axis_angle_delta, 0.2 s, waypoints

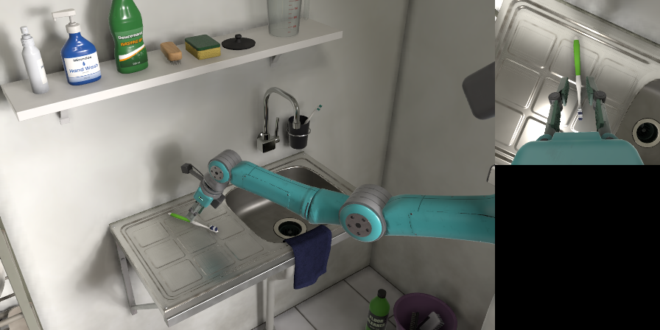R 1154 377 881, 46 23 -86, 45 -89 0, 31. Camera 87 851 1790, 71 -44 -54, -54 -84 -2

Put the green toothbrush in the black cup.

position: 0.0 -0.2 -1.3; gripper: 2.8
